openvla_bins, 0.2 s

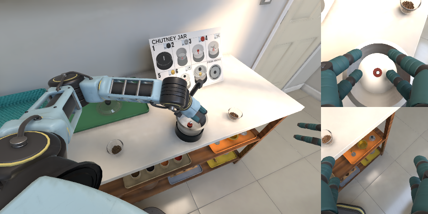R 472 90 395, 25 7 97, 92 29 -26, 112, tips 19 -66 131, 19 66 131, -19 66 131, -19 -66 131. L 129 15 558, 43 23 87, 69 54 -48, 37, tips 19 27 131, 19 -26 131, -19 -28 131, -19 27 131. Base. Head 32 48. Camera 546, 0 -67 -74

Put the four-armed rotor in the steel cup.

128 128 128 128 128 128 255 128 128 128 128 128 128 128 128 128 128 128 128 98 110 140 128 119 118 86 128 128 128 128 128 128 128 128 128 128 128 128 128 128 128 128 128
